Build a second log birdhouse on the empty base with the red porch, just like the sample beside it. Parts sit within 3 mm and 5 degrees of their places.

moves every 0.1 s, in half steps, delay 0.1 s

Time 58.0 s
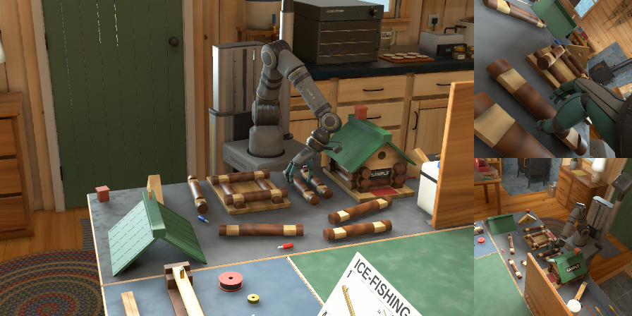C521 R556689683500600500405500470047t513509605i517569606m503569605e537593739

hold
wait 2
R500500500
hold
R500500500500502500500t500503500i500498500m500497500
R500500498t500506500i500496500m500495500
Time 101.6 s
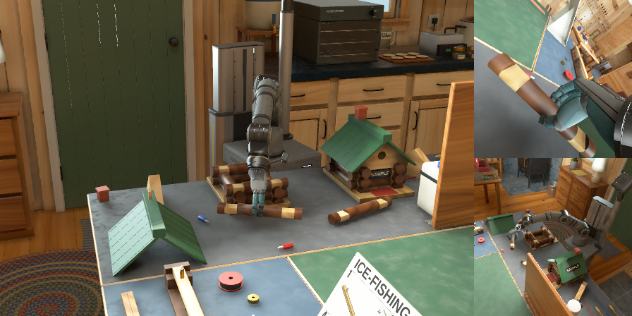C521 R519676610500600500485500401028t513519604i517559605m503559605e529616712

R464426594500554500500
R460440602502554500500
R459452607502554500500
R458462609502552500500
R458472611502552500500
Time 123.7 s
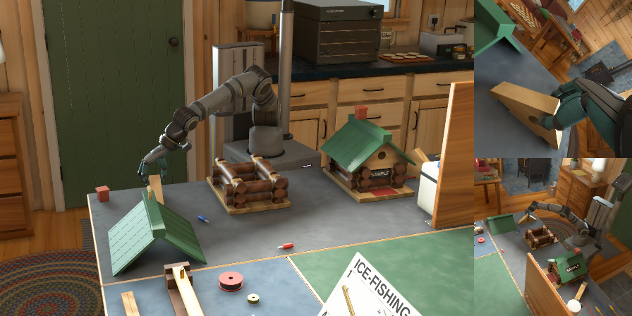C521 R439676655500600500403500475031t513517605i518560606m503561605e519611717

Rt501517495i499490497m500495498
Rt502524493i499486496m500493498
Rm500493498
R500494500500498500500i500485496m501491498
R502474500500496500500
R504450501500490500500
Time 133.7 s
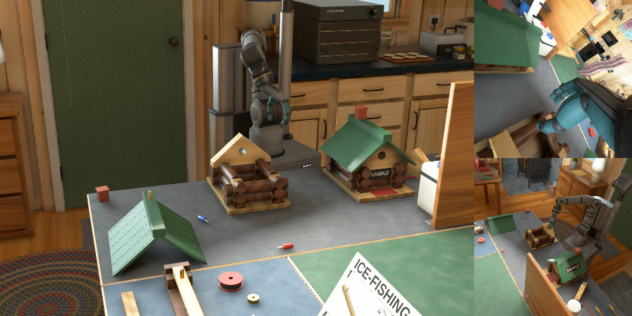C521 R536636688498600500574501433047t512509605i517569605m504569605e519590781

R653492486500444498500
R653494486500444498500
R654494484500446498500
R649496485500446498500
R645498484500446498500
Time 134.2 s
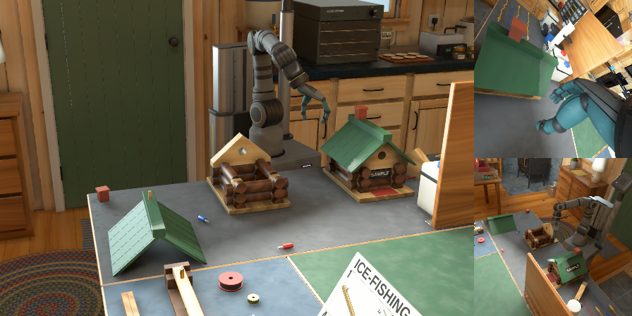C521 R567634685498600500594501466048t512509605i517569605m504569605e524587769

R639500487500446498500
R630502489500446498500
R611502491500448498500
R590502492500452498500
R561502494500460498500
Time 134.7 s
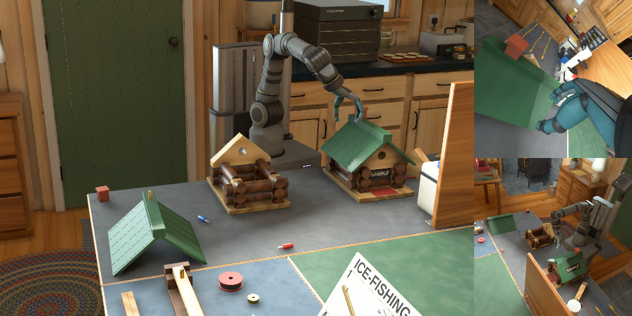C521 R590634683499600500600501497048t512509605i517569605m504569605e538589754

R538500495500470498500
hold
R507500497500490500500
hold
hold
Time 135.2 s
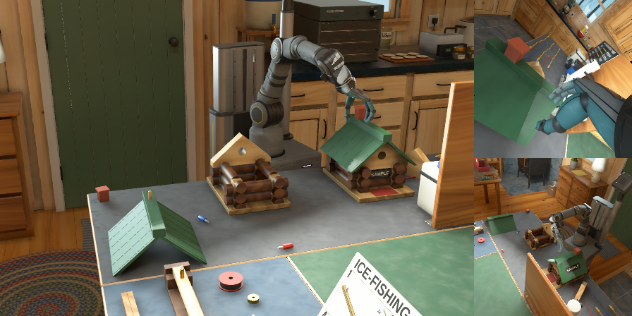C521 R599634682499600500599501517048t512509605i517569605m504569605e545591747

hold
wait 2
B501504500
B503515500
B507530500
B511544500
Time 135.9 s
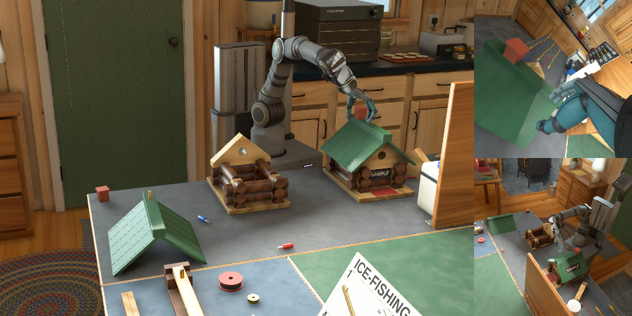C521 R601634683499600500598501518048t512509605i517569605m504569605e547592747

B513553500
B513557500
B513555500
B511547500
B508535500
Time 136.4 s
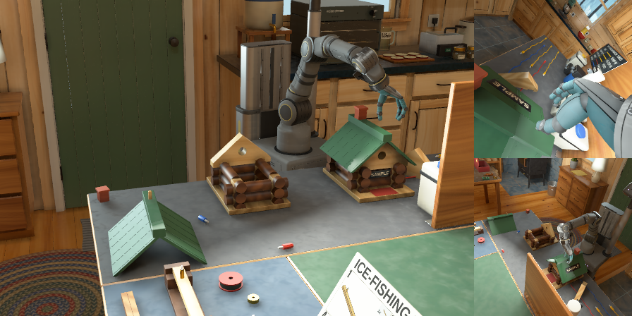C521 R629634691499600500598501518048t512509605i517569605m504569605e572592755

B504519500
hold
hold
R498498500
hold
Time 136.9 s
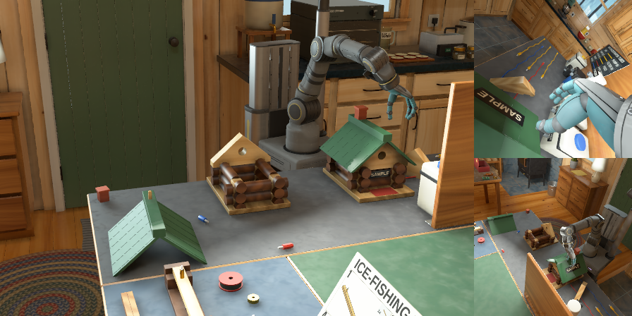C521 R635634692499600500598501517048t512509605i517569605m504569605e581592757

hold
hold
R505502505500492500500
R513508513500484500500
R532520532500470500500
R550532551500462498500
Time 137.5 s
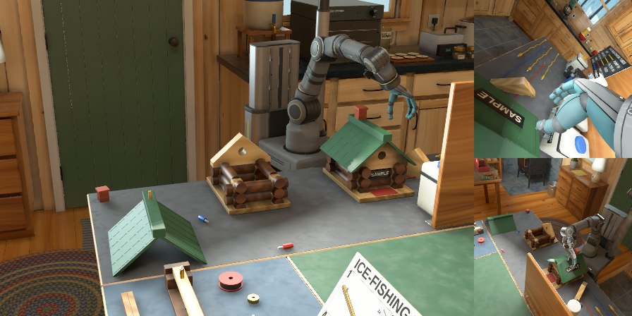C521 R636634693499600500598501520048t512509605i517569605m504569605e582592757

R570548572500454498500
R581560583500450498500
R586572588500450500500
R586580588502450500500
R578586580502454500500
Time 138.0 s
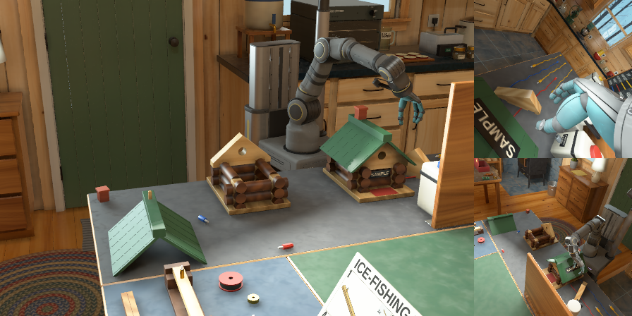C521 R646641704500600499590500544048t512509605i517569605m504569605e585593757

R565590566502458499500
R546582548500466498500
R528566529500474498500
R513544513500484500500
R505524505
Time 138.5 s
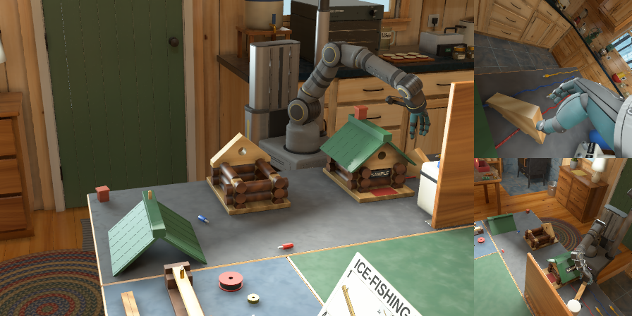C521 R659657717500600500574500567048t512509605i517569605m504569605e592596755

hold
hold
hold
hold
R499512498
R500526498
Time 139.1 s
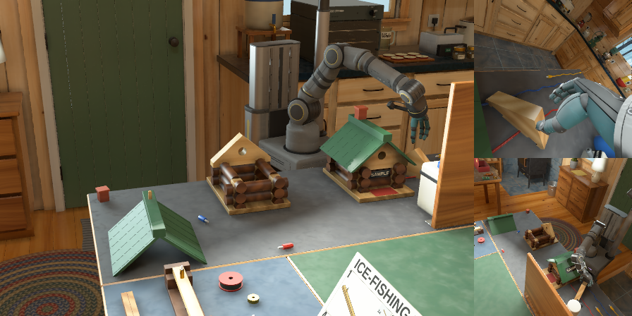C521 R661662718500600500571500571048t512509605i517569605m504569605e594597754

R500542498
R500552498500502498500
R498556500
R498554500
R500546500
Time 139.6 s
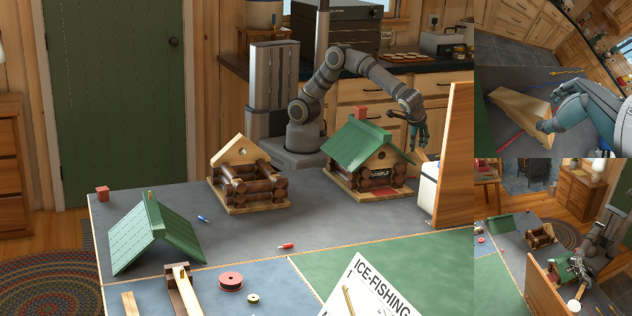C521 R661670718500600500571500570048t512509605i517569605m504569605e595598753

R500536500
hold
R498512500
hold
hold
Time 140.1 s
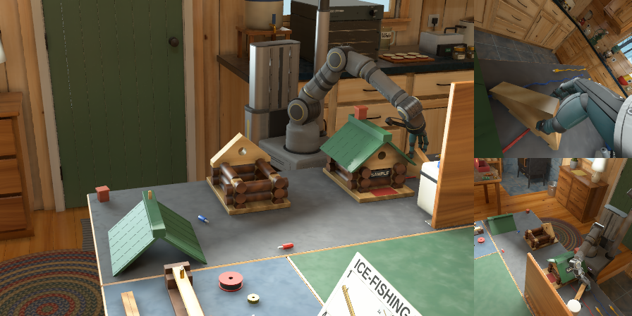C521 R661676718500600500571499570048t512509605i517569605m504569605e596599751

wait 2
Rt500506500i500495500m500495500
hold
Ri500495500m500495500
Rt500505500i500495500m500495500
Rt500505500i500495500m500495500
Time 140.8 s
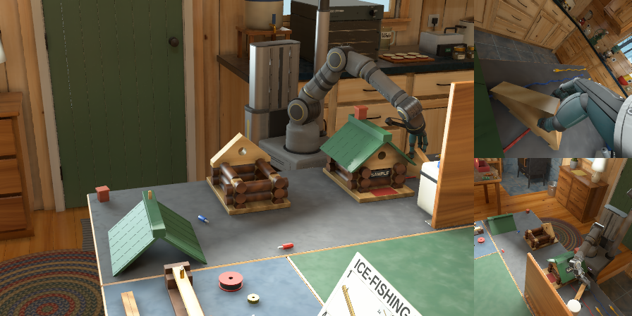C521 R661676718500600500571499570038t512514605i517565606m504565605e596599751

Ri500494500m500495500
Rt500505500i500494500m500495500
Rt500502500i500499500m499500500
Rt501511497i500494498m500498499
Rt502520495i500489497m500495498
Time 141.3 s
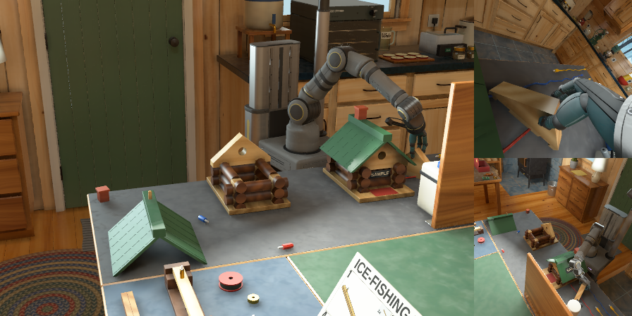C521 R661676718500600500571499570030t512517605i517560606m504560606e596599751

Rt502524492i500485495m500492497
Rt502523493
Rt502523493i499484496m500491498
R500498498
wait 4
R498476500500502500500
R497448497500506500500
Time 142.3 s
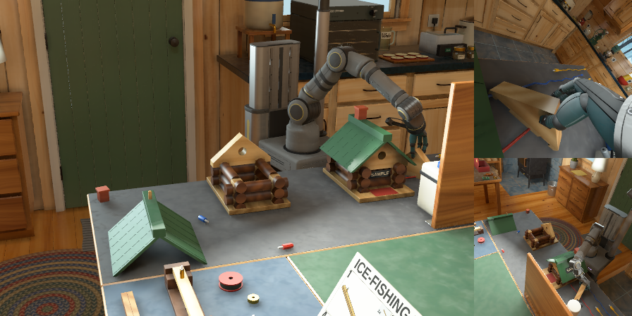C521 R661676718500600500571499570028t513519605i517559605m503560605e596599751

R496412491500518500500
R494386482500530500500
R490372471500542500500
R487370460500548500500
R483378451500552500500
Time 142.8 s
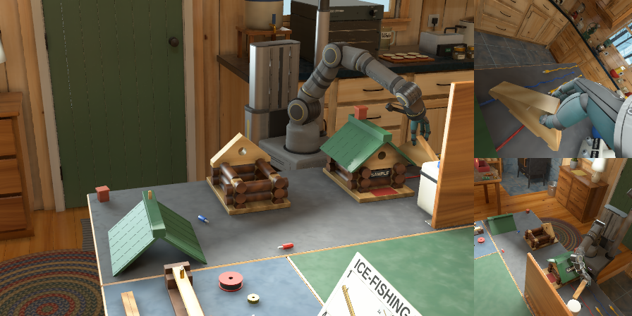C521 R660661716500600500579500561028t513519605i517559606m503560605e592596755

R480388444500552500500
R479396440500552500500
R480404438500554500500
R480412436500554500500
R479418433500554500500
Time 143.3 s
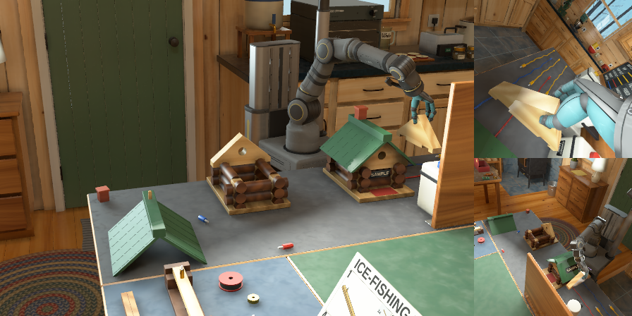C521 R657642707500600500594500534028t513519605i517559606m503560605e587593758

R479424433500554498500e504502499
R479430431500554498500e507504496
R479436433500552500500
R479440433500552500500
R478446435498552500500
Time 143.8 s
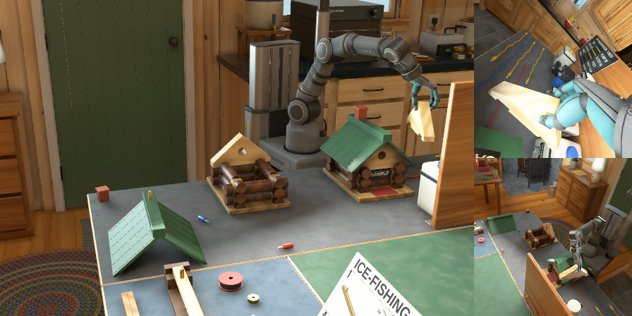C521 R653626694500600501600500496028t513519605i517559606m503560605e587593757

R480450438498554500500
R481458440498554500500
R482464445500554500500
R485474451500550500500t501523493m501492497
R489482460500546500500
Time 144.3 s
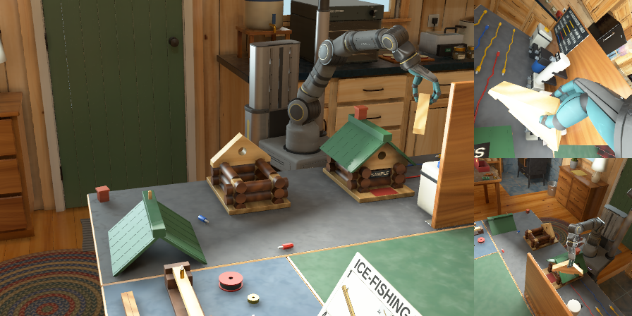C521 R650617682500600500593500462028t513519605i517559606m503560605e589595754

R492490473500538500500
R495498485500530500500
R496500491
hold
hold
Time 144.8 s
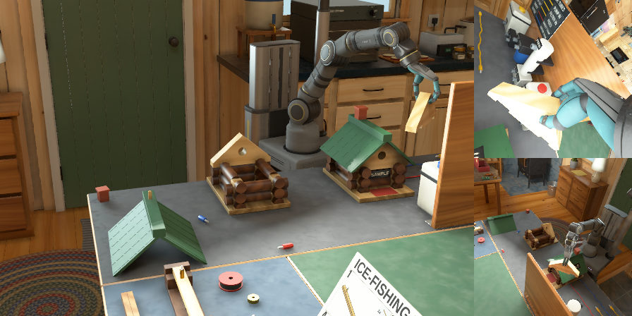C521 R648615677500600500581500441028t512519605i517559606m504560605e590595754

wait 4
R498498500
hold
hold
B500498500
R498498500 B498492500
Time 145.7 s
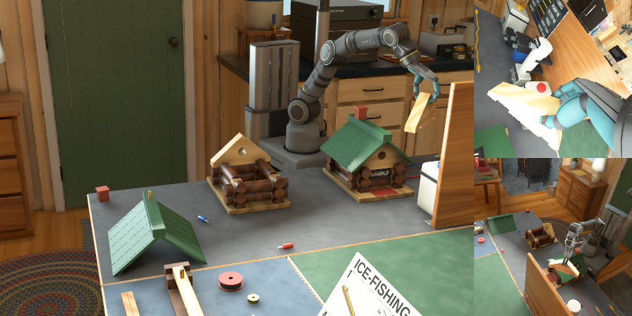C521 R648615677500600500580500440028t512519605i517559606m504560605e590595755

B496483500
B494473500
B493464500
B491456500
B489449500
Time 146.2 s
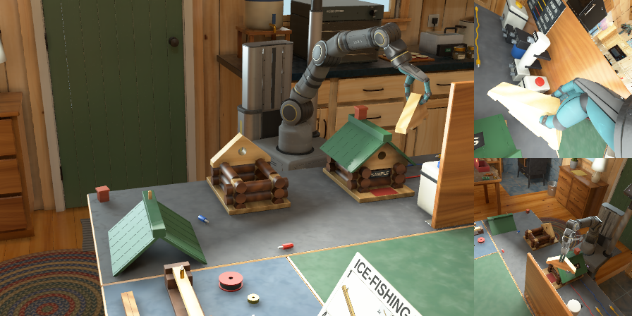C521 R638615674500600500580500440028t512519605i517559606m504560605e580595752

B488442501
B487437501
B486432500
B485429500
B484427500
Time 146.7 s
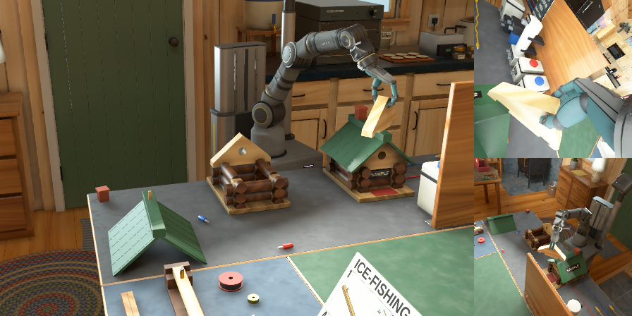C521 R613615666500600500580500440028t512519605i517559606m504560605e552595743

B484426500
B485427500
B485429501
B486433501
B485435501
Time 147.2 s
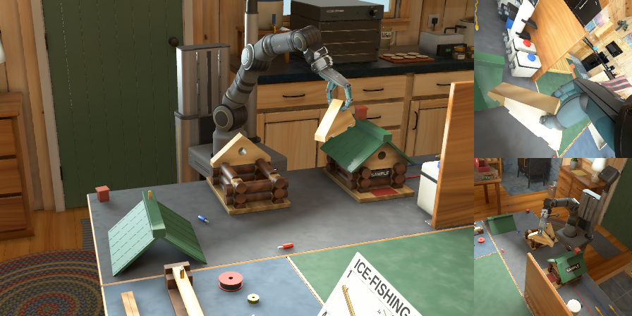C521 R576615653500600500580500440028t512519605i517559606m504560605e516595731

B487441500
B489448500
B492458500
B494466500
B495475500
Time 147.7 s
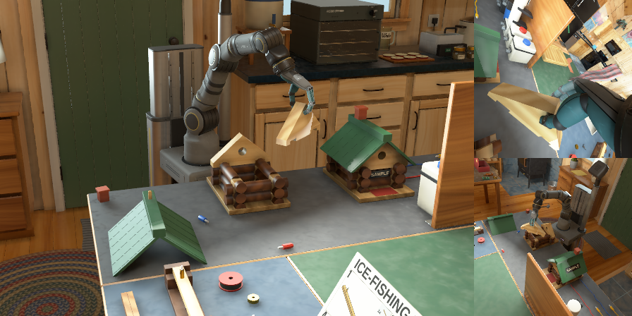C521 R547615645500600500580500440028t512519605i517559606m504560605e486594724

Rt503523493m500491497 B497484500
hold
R497502503
hold
hold
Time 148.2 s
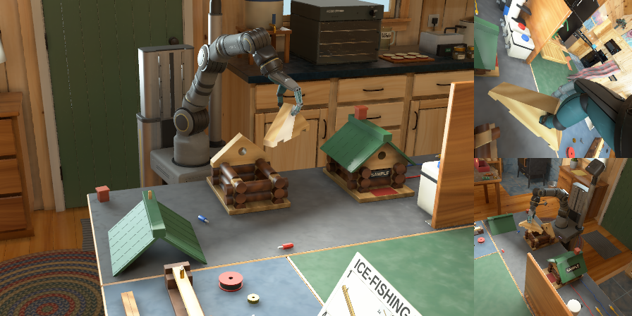C521 R540615642500600500580500440028t512519605i517559606m504560605e479594722

hold
hold
hold
R492506506500508500500
R485514511500516500500
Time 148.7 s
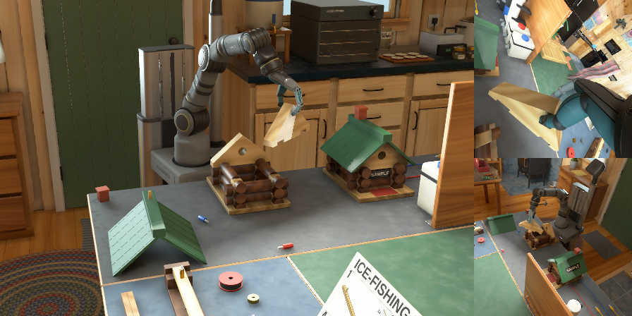C521 R540615642500600500580500440028t513519605i517559606m504560605e479594722

R471530518500528500500
R455548524498538500500
R439566531498544500500
R428582534498548500500
R421594537500550500500
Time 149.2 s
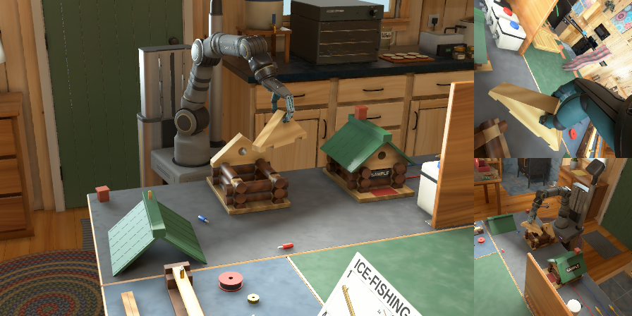C521 R534623646500600500566500425028t513519605i517559606m504560605e473590730

R419602536500550500500
R426604534500548500500
R438600528500544500500
R454586522500536500500
R470568513500526500500
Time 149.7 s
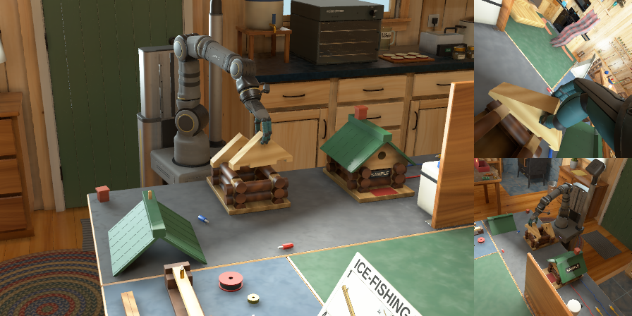C521 R521641652500600500540500408028t513519605i517559606m504560605e457587738

R482544508500516500500
hold
hold
hold
hold
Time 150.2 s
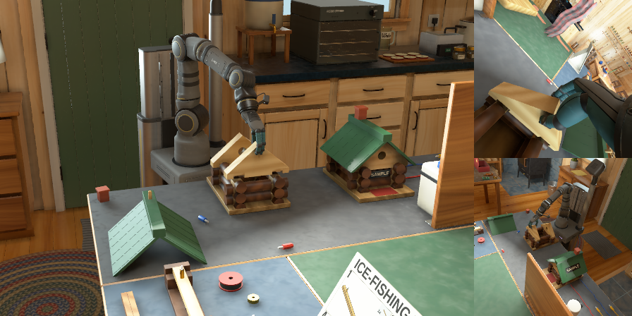C521 R518649653500600500531500405028t513519605i517559606m504560605e456587739

hold
hold
hold
R493500503
R493500504
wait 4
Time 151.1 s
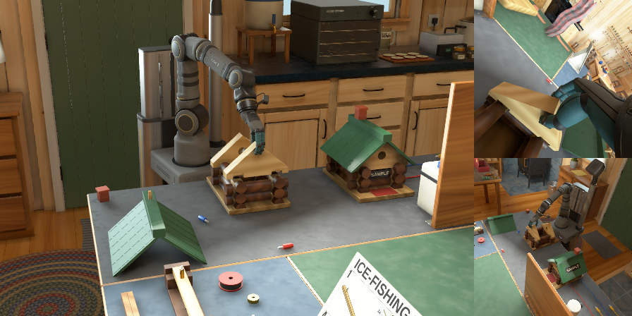C521 R518649653500600500531500405028t513519605i517559606m504560605e455587739

R498502501
R498506500
R498510500500502500500
R498512500
R498514501
R498514501
R495516503
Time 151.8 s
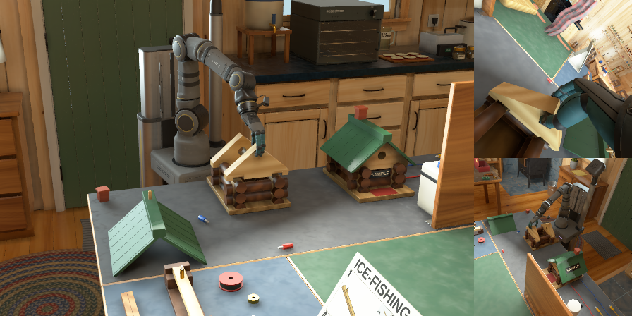C521 R518650653500600500530500405028t513519605i517559606m504560605e456587739

R495516503
R496516501
R496516501
R496514501
hold
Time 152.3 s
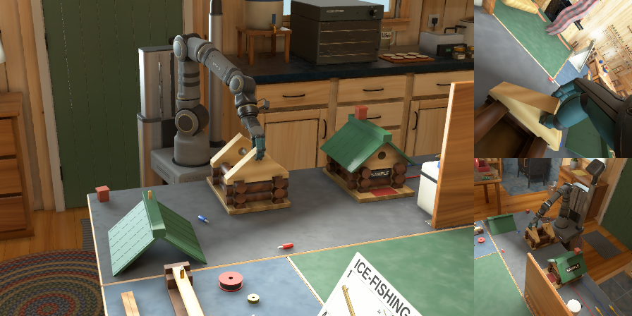C521 R518653653500600500530500405028t513519605i517559606m504560605e457587738

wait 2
Rt501516496i500489497m500494498
Rt500505499i500497499m500498499
Rt500499500i500501500m500501500
Rt500499500i500502500m500502500
Rt500499500i500502500m500502500
Rt500498500i500502500m500503500
Rt500495500i500505500m500505500
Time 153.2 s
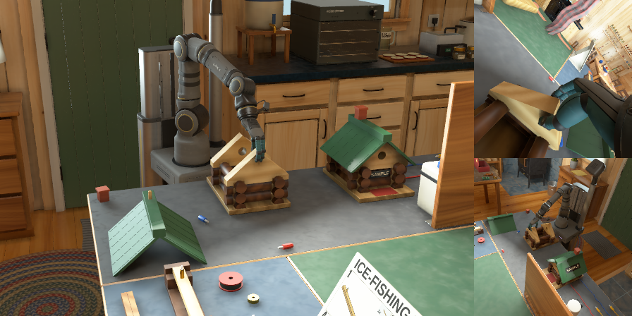C521 R518654653500600500530500405032t513517605i517561606m504561605e457587738

Ri500504500m500503500
Rt500498500m500502500
R498496501t500499500i500502500m500501500
R496478501t500497500i500504500m500504500
R496456501
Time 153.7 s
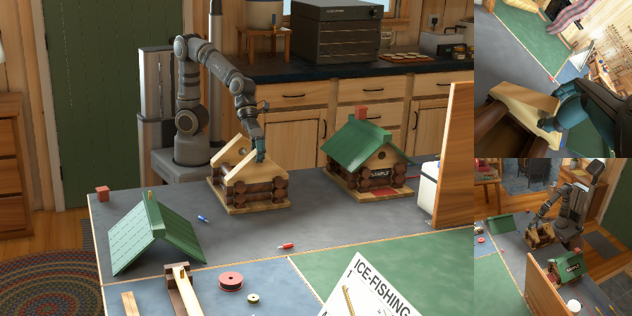C521 R518654653500600500530500405040t512513605i517565605m504565605e457587738

R490436498500510498500
R484428490501520496500
R468436478502534492500
R453452462502542492500
R436468448502548490500
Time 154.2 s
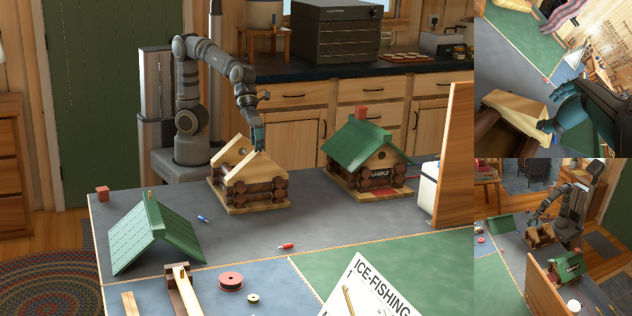C521 R517644652502600500523500403047t512510605i517569605m504569605e456587739

R424480437500550490500
R414488430498552489500
R409494425498552489500
R403500422498552491500
R400504417498552491500
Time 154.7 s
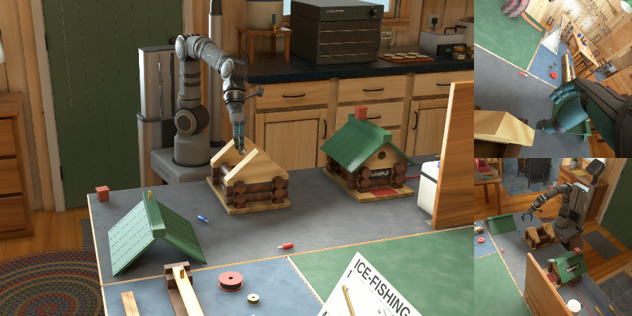C521 R506640642508600500494500400047t512510605i517569605m504569605e459587737

R399510415496552491500
R397512414496552491500
R397516414494552490500
R397518414494552492500
R397522414494552492500
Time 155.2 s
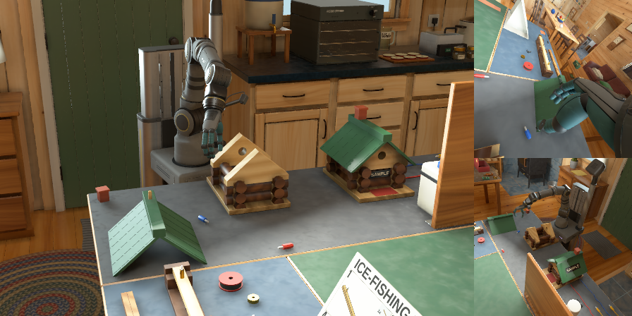C521 R486641624514599494458501409047t512510605i517569605m504569605e467589729

R397524414494552492500
R399528415494552492500
R400530417492552492500
R404534420491552494500
R407536423491552494500
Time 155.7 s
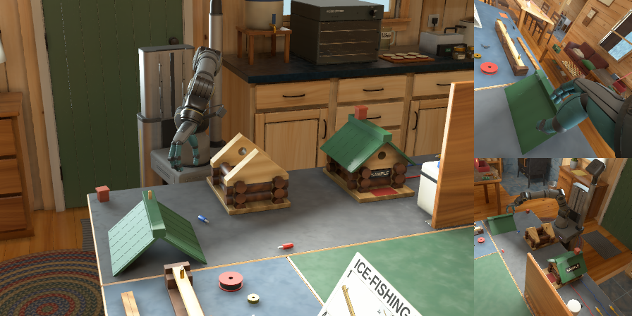C521 R468645607515598486430501428047t512510605i517569605m504569605e475596714

R414540428491552496500
R421544434491552496500
R433548445491550496500
R445548456491546496500
R462544470490536498500
